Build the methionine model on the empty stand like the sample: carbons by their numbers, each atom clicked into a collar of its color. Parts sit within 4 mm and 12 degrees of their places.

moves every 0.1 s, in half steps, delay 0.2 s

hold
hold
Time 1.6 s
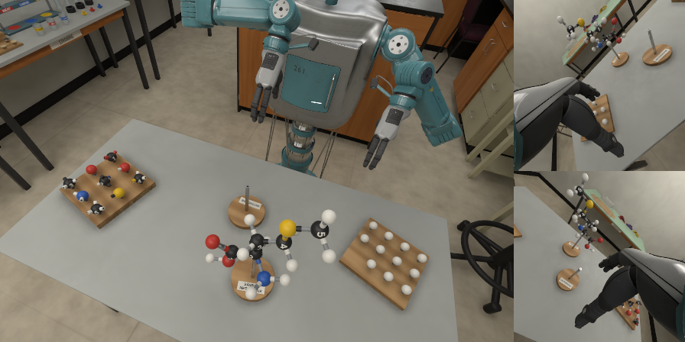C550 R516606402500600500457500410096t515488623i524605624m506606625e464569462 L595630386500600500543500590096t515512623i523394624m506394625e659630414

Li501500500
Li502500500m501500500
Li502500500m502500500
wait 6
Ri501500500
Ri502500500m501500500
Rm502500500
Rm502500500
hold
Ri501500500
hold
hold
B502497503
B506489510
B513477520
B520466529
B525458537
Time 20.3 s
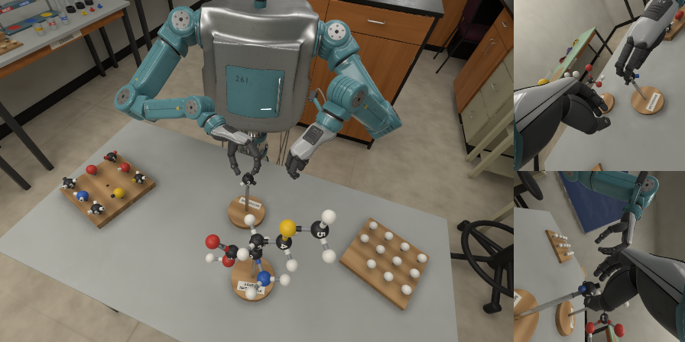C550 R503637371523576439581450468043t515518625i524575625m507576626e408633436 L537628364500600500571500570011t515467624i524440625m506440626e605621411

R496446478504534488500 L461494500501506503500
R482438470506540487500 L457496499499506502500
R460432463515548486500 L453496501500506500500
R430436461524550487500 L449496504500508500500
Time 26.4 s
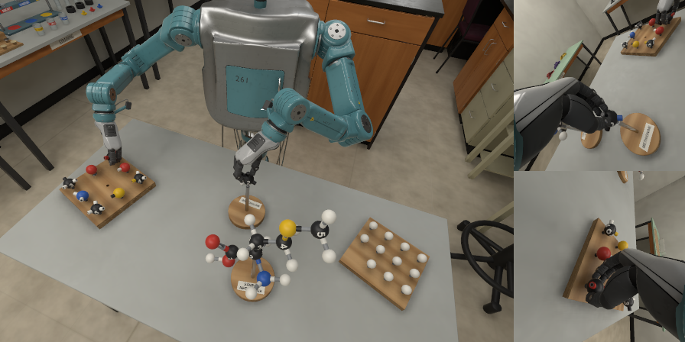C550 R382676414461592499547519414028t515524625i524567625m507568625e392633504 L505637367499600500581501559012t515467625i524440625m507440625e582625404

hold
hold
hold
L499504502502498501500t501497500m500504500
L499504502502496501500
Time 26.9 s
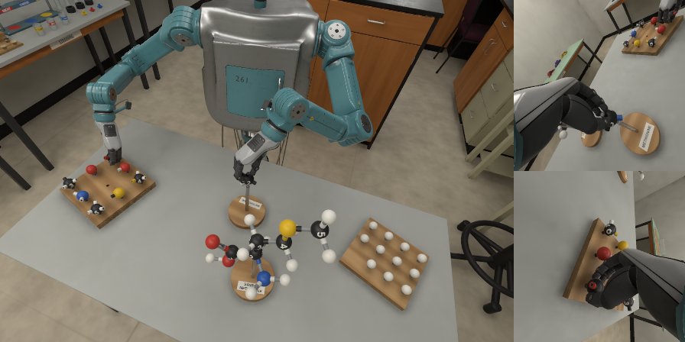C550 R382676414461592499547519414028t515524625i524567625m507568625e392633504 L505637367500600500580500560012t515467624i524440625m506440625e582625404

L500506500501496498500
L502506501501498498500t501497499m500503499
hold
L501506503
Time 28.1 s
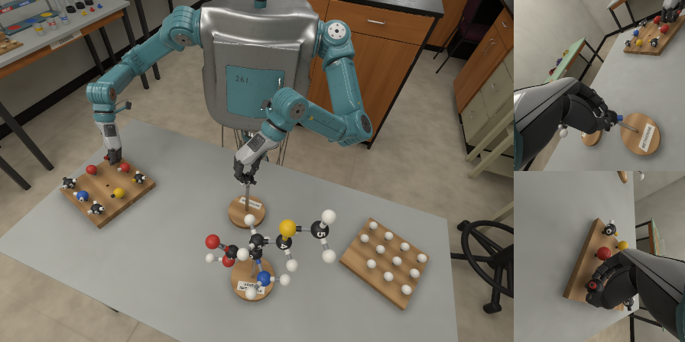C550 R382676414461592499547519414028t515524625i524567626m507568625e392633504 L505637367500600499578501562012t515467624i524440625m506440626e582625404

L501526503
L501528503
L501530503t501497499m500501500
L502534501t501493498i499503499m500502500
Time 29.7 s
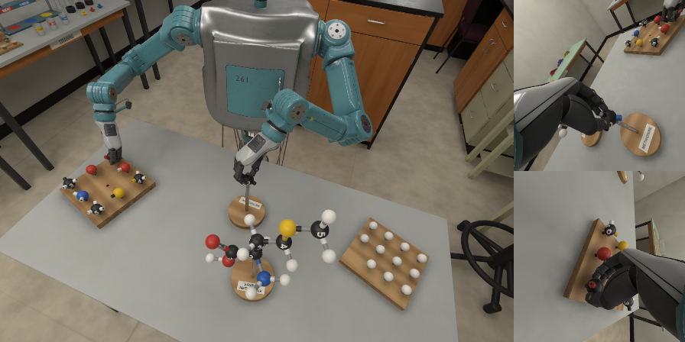C550 R382676415461592499547519414028t516524624i524567626m507568625e392633504 L505638367499600498578502562013t514466623i523440625m506438625e583626405

R499474497 L500520500501500498500t501497500i500501500m500502500
R496446499499498497500t500508499 L500502500500500500500t500499500i500501500m500501500
R487424498501494488500 L500490500t500501500i500499500m500499500
R482416495499486480500 L500480500
R492416480499476470500 L499472502
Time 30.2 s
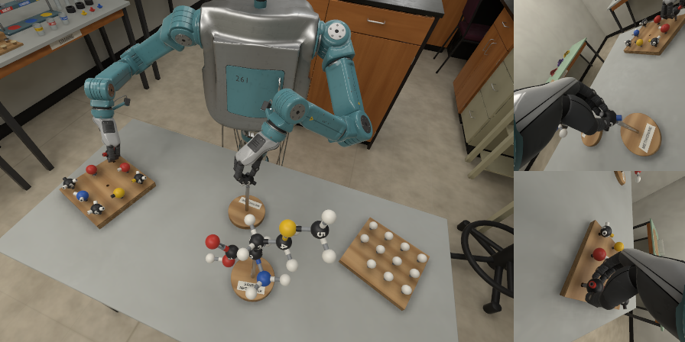C550 R382671415462592499548519414028t516524624i524567626m507568625e391631504 L505638367499600498578502562013t514467624i524440625m506438626e583626405

R512422465497466466500 L502470501
R545426446493458464500 L504468501i500498500
R573434434491454467500 L509470501t501502501
R588440432491456474500 L518472503i500498500
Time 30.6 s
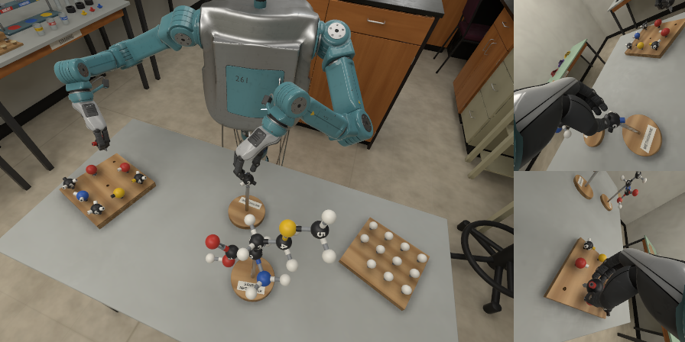C550 R381654411481598493564507423028t516524625i524567626m507568625e384624497 L505633367499600498578502562014t514467624i523439625m506437625e582624403

R594446438491460482500e481460429 L529476503
R596446445490462486500e494480425 L538482505
R600446450491462489500e508506415 L544486506
R606446452490462490500 L550490505
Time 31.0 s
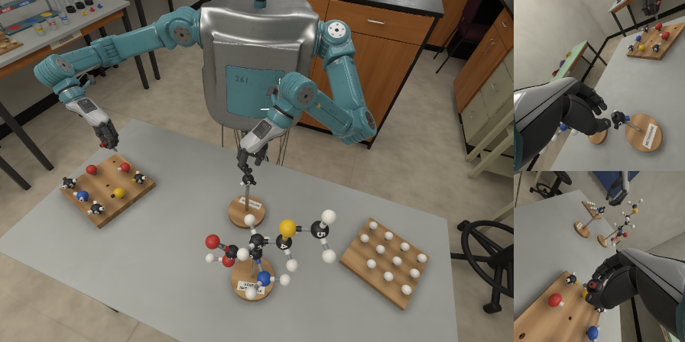C550 R399641397503599485584489447028t516524625i524567626m507568625e378614482 L508627368499600498578502562017t515469624i523437625m506437625e584621402

R615444453487460494500 L559492507
R621440455486460495500 L562494509
R626438458487458498500 L565496508
R629440465487458501500 L563500507
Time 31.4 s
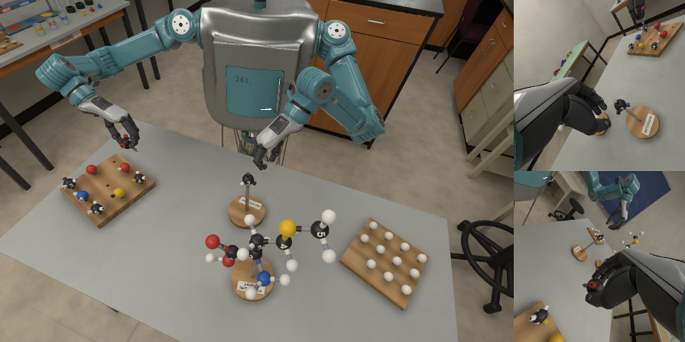C550 R421629387514597480594481473028t516524625i524567626m507568625e381616463 L519624369499600498578502562018t515469624i523437625m506437625e592621404

R629444468485458504500 L563502507
R631448472484458506500 L565502508
R635454474484456509500 L565502508
R640462478485456511500 L563502507
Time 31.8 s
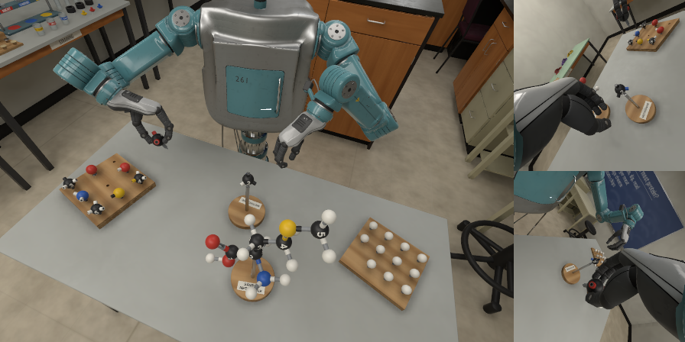C550 R447617379520595476598481505028t516524625i524567626m507568625e394617438 L532624370498600498578502562018t515469624i523437625m506437625e603621409

R641474479483456515500 L560504508
R639492479482456519500t500509498m500498500 L558504508
R633512480481458524500 L553504508
R616532480481462524500e585456462 L547504506
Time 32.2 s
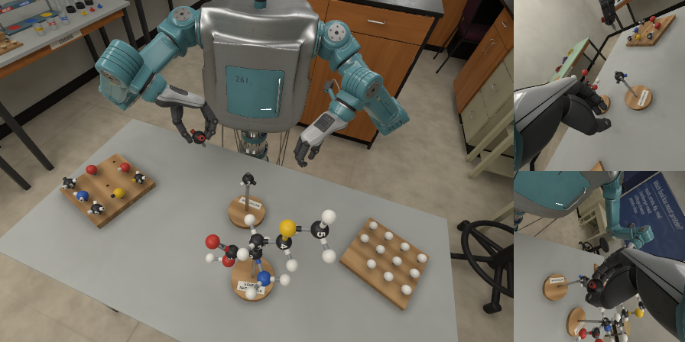C550 R476609373520594472592492537028t516524625i524567626m507568625e414609418 L545624372499600498578502562018t515469624i523437625m506437625e613621416

R589552484484470520500e552458478 L543504505
R557562488489478516500e530480492 L537504503
R529564493493488510500 L534504504
R511550498495494504500 L525504503
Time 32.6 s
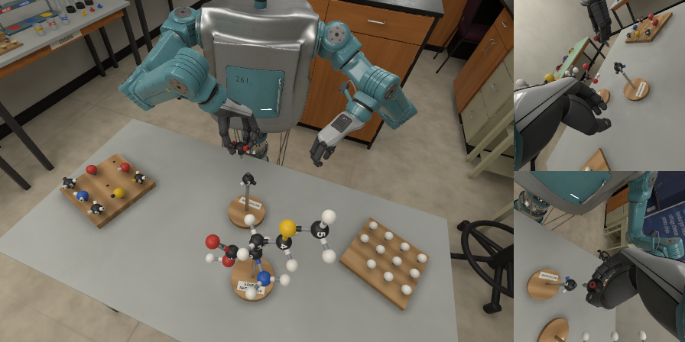C550 R500615369512593465578513561028t515524624i524567626m507568626e432600409 L556625373498600498578502562018t515469624i523437625m506437625e621620423

R503526499t501505499 L513504502
R498508499
Ri499496499 L500500500
Rt501506499m500498499
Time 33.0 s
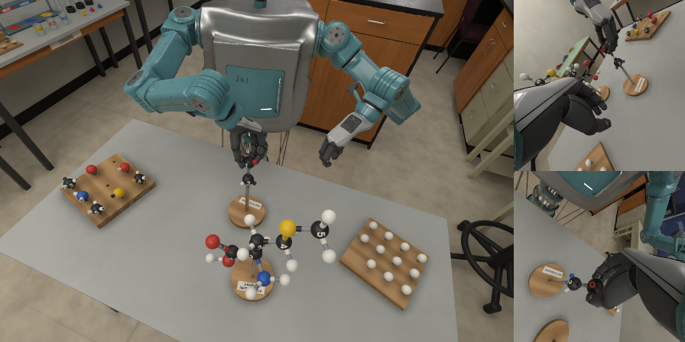C550 R504624368510592462573519565028t515524624i524567626m507568626e435602409 L561626374499600498579502562018t515469624i523437625m506437625e624620427

hold
hold
R499502502498500499500
R501504503
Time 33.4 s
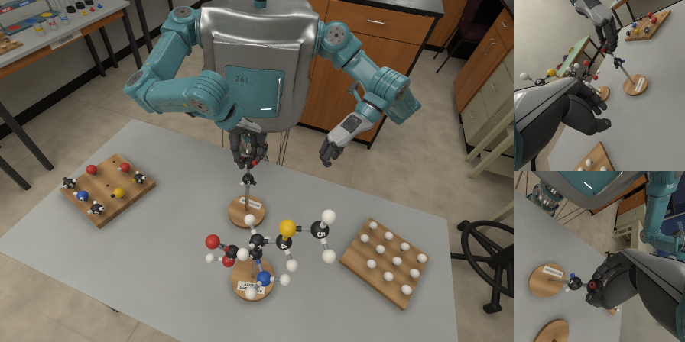C550 R504625368510592462574519565029t515524624i524567626m507568625e434602409 L561626374499600498578502562018t515469624i523437625m506437625e624619427

R499504502498498499500
R499504502
R500506500
R500506500
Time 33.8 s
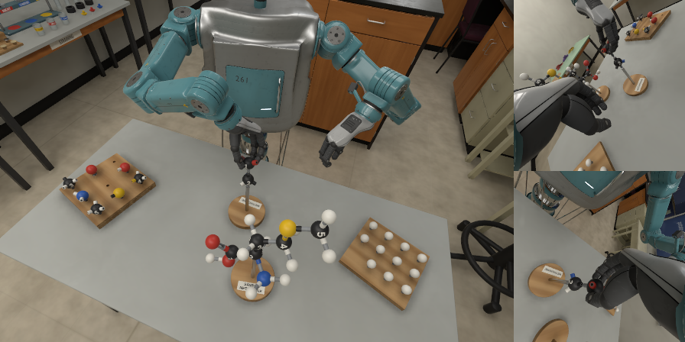C550 R504625368511592461573519565029t515524624i524567626m507568625e434603409 L561626374499600498578502562018t515469624i523437625m506437625e624619427

R500508500
R500510500
R500508500
hold
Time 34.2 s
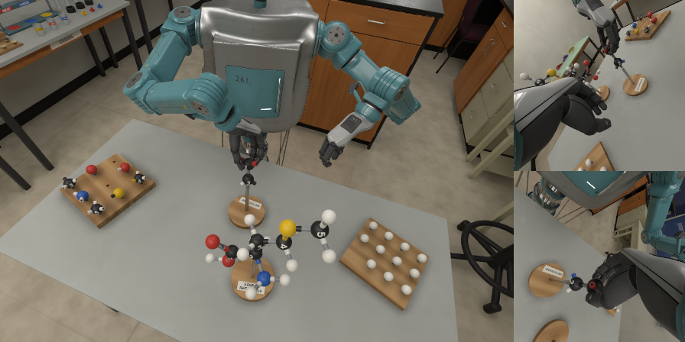C550 R504627368511592461573519565029t515524624i524567626m507568625e433604409 L561626374499600498578502562018t515469624i523437625m506437625e624619427

hold
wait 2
Rt500503500i500498500m500499500 L497500501498504503500t500506500i500495500m500495500
Rt500499500i500499500m500499500 L494498501494510505500t500511500i500489500m500489500
Ri500501500m500501500 L489498502492512504500t500516500i500484500m500485500
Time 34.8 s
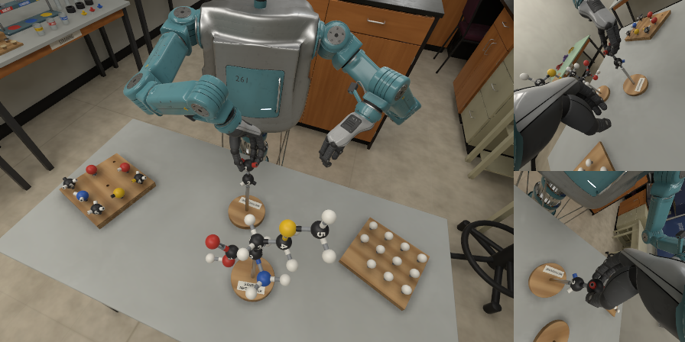C550 R504627368511592461573519565029t515524625i524567626m507568625e433604409 L561626374498600498579502562018t515469624i523437625m506437625e624619427

Rt500499500i500502500m500502500 L483496500491512506500t500518500i500482500m500483500
Rt500498500i500503500m500503500 L476494500490514508500t500518500i500482500m500482500
Rt500497500i500503500m500503500 L468494500490516508500t500518500i500483500m500482500
Rt500495500i500507500m500506500 L463492501489520509500t501518500i500483500m500482500
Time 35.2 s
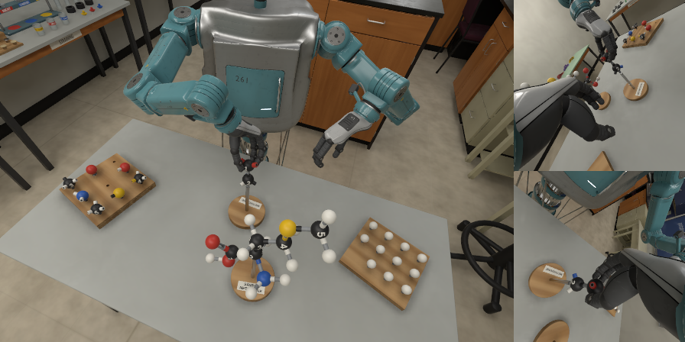C550 R504628368511592461573519565032t515522625i524568626m507570626e433604409 L558625374494600493583509554054t515487625i524418625m506419626e624621428

R500498500t500497500 L457490502488520511500t501516498i500486499m500484499
R498486506 L453490501488520511500i500491499
R496474512 L451490500486522510500t500505499
R494466515 L448490501486522510500m500499500
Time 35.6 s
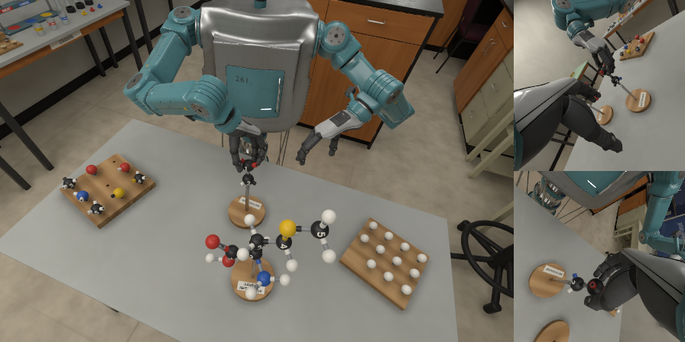C550 R504627368511592461573519565042t515518625i524575626m507575626e433604409 L549623374486598486589519542096t515509624i524397625m506397625e621624427

R490462518501500498500 L448490501488522511500
R483454525502502494500 L447490500488522511500
R469446534502502487500 L447488500485522511500
R445442547503504482500 L447490500485522511500
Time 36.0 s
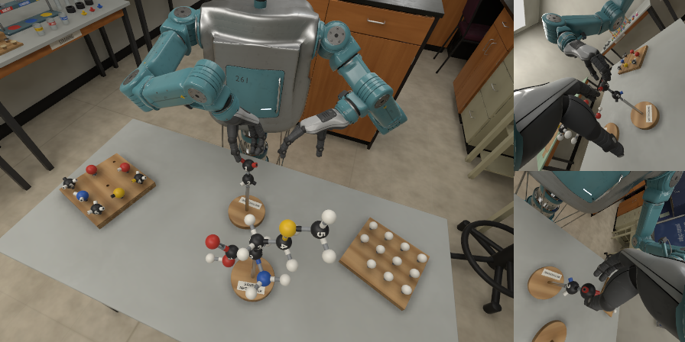C550 R503620372512592461574518565043t515518625i524576626m507576626e432602409 L538621374476595480593529524096t515512623i524395624m506394625e616627423

R420442559503506478500 L447490500485522511500
R394454565504510473500e386522560 L448490501488522511500
R375470564503514471500 L448490501488520511500
R364492559502520472500 L448490501486520510500
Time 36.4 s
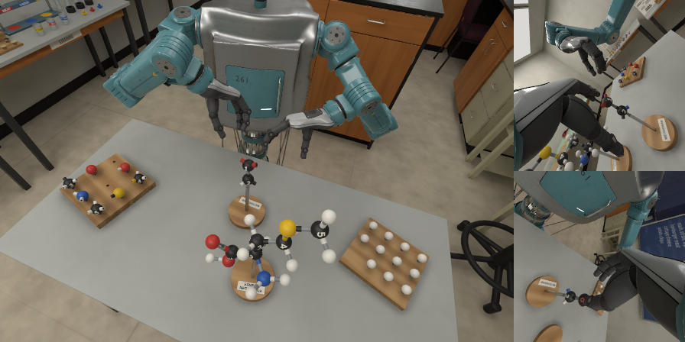C550 R490608382523589462578507563043t515518625i524576626m507576626e419603414 L527619374465590475592538506096t515512623i524395624m506394625e609630419

R360512551503524475500 L451490500486520510500
R360532544502526480500 L457492499486520510500
R366544539500528486500 L462494498489518509500
R389548530498524492500 L471494499490514508500
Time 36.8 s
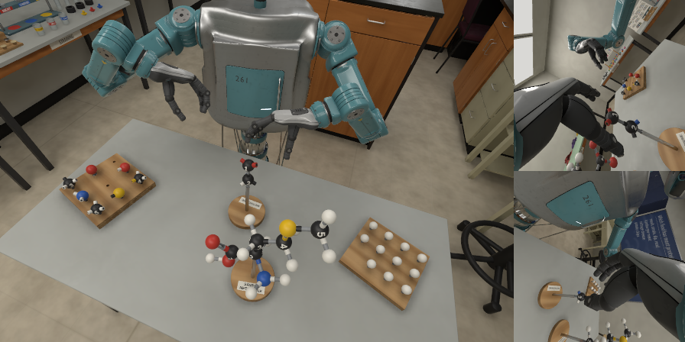C550 R463607394534584458586490550043t515518625i524576626m507576626e393610436 L516617374454585472589544488096t515512623i524395624m506394625e602632416

R411546523501520496500e450464628 L480496501494512505500
R426542519499518497500e461440616 L486498500494510505500
R441536515500516500500 L488498499495508504500
R456530514501512503500e488466560 L490498500496506502500
